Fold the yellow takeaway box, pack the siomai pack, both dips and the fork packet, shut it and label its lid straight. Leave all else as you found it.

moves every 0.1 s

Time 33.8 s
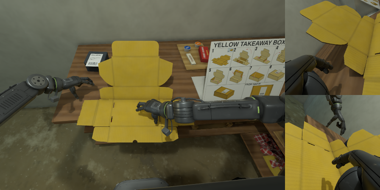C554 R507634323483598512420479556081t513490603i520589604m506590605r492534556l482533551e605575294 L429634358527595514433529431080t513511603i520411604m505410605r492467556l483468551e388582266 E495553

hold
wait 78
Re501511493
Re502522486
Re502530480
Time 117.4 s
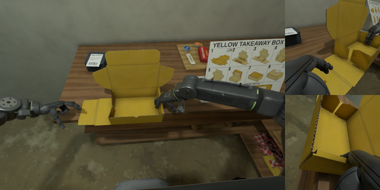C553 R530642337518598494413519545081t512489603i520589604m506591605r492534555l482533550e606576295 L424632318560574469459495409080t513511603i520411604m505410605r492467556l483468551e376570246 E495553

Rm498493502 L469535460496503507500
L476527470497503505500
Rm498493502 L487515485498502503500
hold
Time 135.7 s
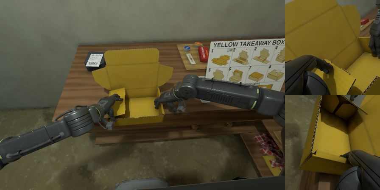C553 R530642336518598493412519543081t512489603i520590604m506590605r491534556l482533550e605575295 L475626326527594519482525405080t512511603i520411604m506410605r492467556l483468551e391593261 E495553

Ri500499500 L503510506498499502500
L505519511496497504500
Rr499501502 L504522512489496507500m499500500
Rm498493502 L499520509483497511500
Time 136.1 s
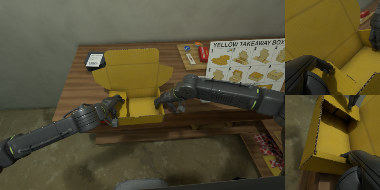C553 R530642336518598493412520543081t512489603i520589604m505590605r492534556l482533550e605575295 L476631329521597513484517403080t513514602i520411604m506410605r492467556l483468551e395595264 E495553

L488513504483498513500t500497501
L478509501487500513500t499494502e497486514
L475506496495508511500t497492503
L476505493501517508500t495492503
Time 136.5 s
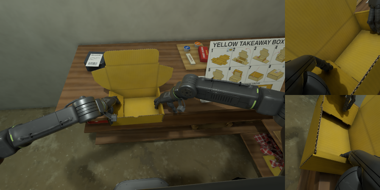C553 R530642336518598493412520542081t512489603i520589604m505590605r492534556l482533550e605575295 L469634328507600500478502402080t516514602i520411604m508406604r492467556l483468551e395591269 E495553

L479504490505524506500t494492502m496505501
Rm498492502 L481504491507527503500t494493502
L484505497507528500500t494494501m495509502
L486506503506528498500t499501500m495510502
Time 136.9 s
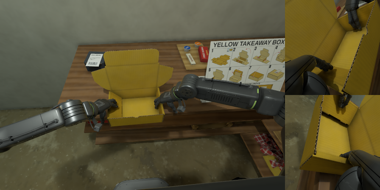C553 R530642336518598493412520542081t512489603i520589604m505589605r492534556l482533550e605575295 L464635325505600507447508415080t510506604i520411604m506405604r492467556l483468551e387584263 E495553

L487505507505528496500t502503499m496511502
L487506508505527495500t502504499m497511502
L491510510505522495500m499511502
L495516510504515496500
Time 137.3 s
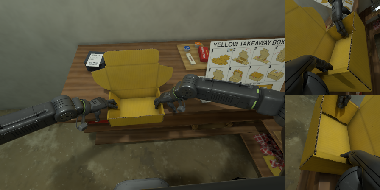C553 R530642336518598493412520542081t512489603i520589604m505589605r492534556l482533550e605575295 L461638328513599511425517436080t512510603i520411604m504410605r492467556l483468551e384577263 E495553

L500520508502508498500m500509502
L502521505499503502500
Rm498493502 L500513502493501509500
L495502501487500516500
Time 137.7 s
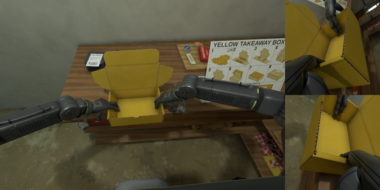C553 R530642336518598493412520542081t512489603i520589604m505589605r492534556l482533550e605575295 L461643330509599507421512440080t512510603i520411604m505411605r492467556l483468550e386579266 E495553

L493492502484500521500m499505501r499500500e510488526
L492488502483500523500m499507501r499499500
L493486503485499521500
Rr499501501 L494487503487499518500m496514503
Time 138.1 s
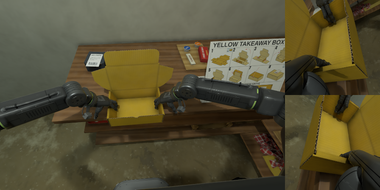C553 R530642336518598493412520542081t512489603i520589604m505590605r492534556l482533550e605575295 L458640330488599490421485441080t512510603i521409604m508402603r492467555l482468550e389575275 E495553

L495490503491499513500m495517504
Rm498493502 L495493502494499509500m495520504
L495497501496499506500i498504501m494522503r500499501
Rr499502502 Li498504501m494523503
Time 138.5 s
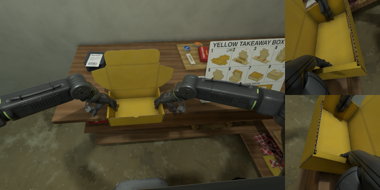C553 R530642336518598493411519542081t512489603i520589604m505590605r491534555l482533550e605575295 L457637330477595482424470443080t512510603i520410604m508403604r492466555l482467550e392573280 E495553

Li498504501m494524502
L496500500500499501500m494525502
Li499502501m495525502
Rm497493502 Lm495524502
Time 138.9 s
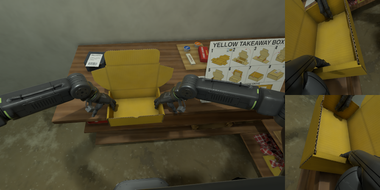C553 R530642336518598493411519542081t512489603i520589604m506590605r491534555l482533550e605575295 L457637330476595481423470443080t512510603i519412605m506408605r492466556l482467550e392573280 E495553

L496500501i501499500m496524501
hold
Rr500501503
Li500499500
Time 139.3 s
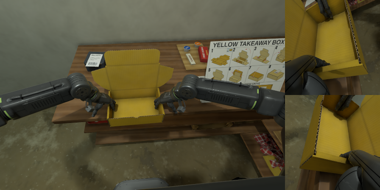C553 R530642336518598493411519542081t512489603i520589604m505590605r492534555l482533550e605575295 L457637330476595481424470443080t512510603i520411604m505413605r492466556l482467550e392573280 E495553

Lm497518500r500501500
Rr499502502
Lm497517501
hold
Lm497516501
hold
Lm497516501
Rm498492502 Lm497515501
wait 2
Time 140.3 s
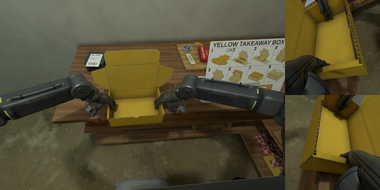C553 R530642336518598493411519542081t512489603i520589604m505590605r492534556l482533550e605575295 L457637330476595481424469443080t512510603i520412605m505412605r492467556l482468550e392573280 E495553

Lm497514501
hold
hold
Lm497513501
Lm497513500
hold
Lm497512500
hold
hold
Lm497511501
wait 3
Lm498511501
Rm498491501r498502502 Lm498510501
hold
hold
Rm497492502r499502502
Lm497510501
Rm497493502
Lm497509501
hold
Rr500502502
hold
Rm496492503r500502503
Lm496509501
hold
hold
Lm497508501
hold
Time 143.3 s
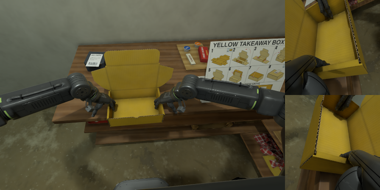C553 R530642336518598493411519542081t512489603i520589604m505590605r492534556l482533550e605575295 L457637330476595481424469443080t512510603i520412605m505411605r492467556l482468550e393573280 E495553

Rm498491502
Rr499501502
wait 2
L498497500500499501500
L498495500499499502500
L498494500
L498494500499499503500
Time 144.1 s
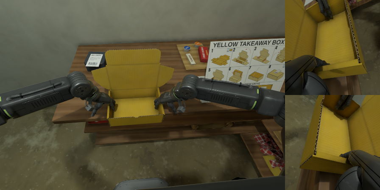C553 R530642336518598493411519542081t512489603i520589604m505590605r492534556l482533550e605575295 L457636330474595480424468443080t512510603i520412605m505410605r492467556l482468550e393573281 E495553

L497494501499499503500
L496495501498499503500
Rm498491501
Rr499502502
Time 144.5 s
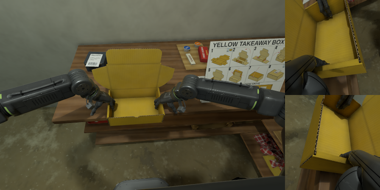C553 R530642336518598493411519542081t512489603i520589604m505590605r492534555l482533550e605575294 L456634330472593478425464444080t512510603i520412605m505408605r492467556l482468550e393572282 E495553

Lm497512502
Rm497490502
Li500499499m497513501
L497501501501499500500m497514501
L497506501501500500500
Rr499502503 L496511501501500499500i501497499m497514501
L496514502501500499500
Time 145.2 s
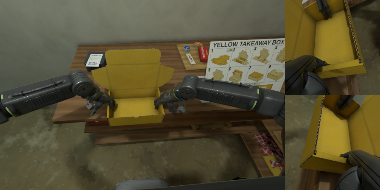C553 R530642336518598493411519542081t512489603i520589604m505590605r492534556l482533550e605575295 L456636330472594479425465445080t512510603i520413605m505409605r492467556l482468550e394573282 E495553

L497515502501500499500i500497499
L498514502m497513502
L499512501502499499500i500501500r500499500
Rm497491503 L499513500
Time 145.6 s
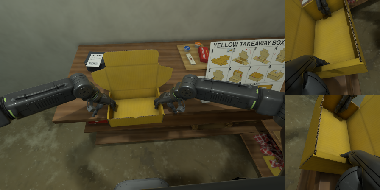C553 R530642336519598493412520542081t512489603i520589604m505589605r491534556l482533550e605575295 L457639331474594480423467445080t512510603i520410604m506411605r492467555l483468550e394575281 E495553

Rm497492503 L499515500500499500500
L500516499499500501500
Rr500501502 L501516499499500500500
L502516499498500498500m496512502r499499502
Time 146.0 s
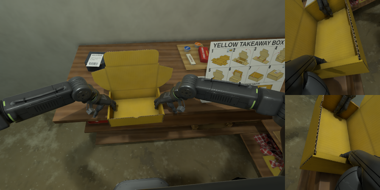C553 R530642337519598493412520542081t512489603i520589604m505590606r491534556l482533550e605576296 L457641332478596484423473443080t512510603i520411604m506411605r492467554l483468550e393576280 E495553

L502516499497501496500
Rm498491502 L503516498496501495500m496510502r499498502
L503516498496501495500m496508501
L503516498496501494500m496506501r500498503
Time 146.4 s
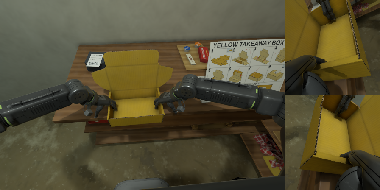C553 R530642337519598493412520542081t512489603i520589604m505589606r492534556l482533550e605576296 L458642332488598487421483442080t512510603i520411604m504416606r492467554l482468550e392577277 E495553

Rr499502501 L504516498495502494500m497504501
L504516498495502494500m498503501
Rr498502501 L504516498495501495500m498502501
L503515498495501497500m499501501r499497503
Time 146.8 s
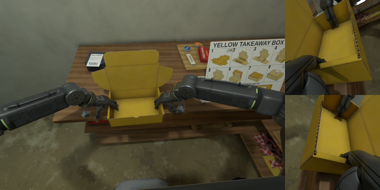C553 R530642337519598493412520542081t512489603i520589604m505589606r492534555l482533550e605576296 L459643332499599488419492442080t512510603i520411604m503414606r492467555l483468550e391578275 E495553

Rm498492501 Lm499502501
Rm498492501r499501502 Lm500502501
Lr499498503
Rm498493502 Lm499503501
Rr499501502
hold
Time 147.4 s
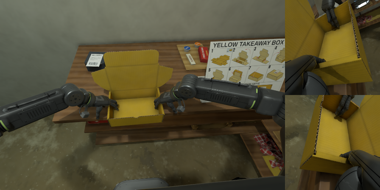C553 R530642337519598493412520542081t512489603i520589604m506589605r491534555l482533550e605576296 L460643332502599488419495442080t512510603i520411604m505409605r492466556l483468550e390579274 E495553

Rm498493502 Lm499505502
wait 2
Lr499499502
Lm498507502
Rr500501502
hold
